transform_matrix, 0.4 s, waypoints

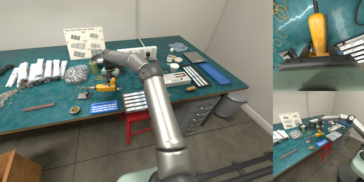R 698 177 77, 2 4 -100, -35 -94 -4, 57. Base. Camera 13 134 641, 70 -14 -70, -20 -98 0
matrix: 0.936 -0.351 0.016 0.698 -0.352 -0.935 0.035 0.177 0.003 -0.039 -0.999 0.077; gripper: 0.057
base: 0.000 0.000 0.000

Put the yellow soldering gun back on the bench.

matrix: 0.932 -0.362 0.008 0.698 -0.361 -0.929 0.083 0.189 -0.022 -0.080 -0.997 0.033; gripper: 0.047
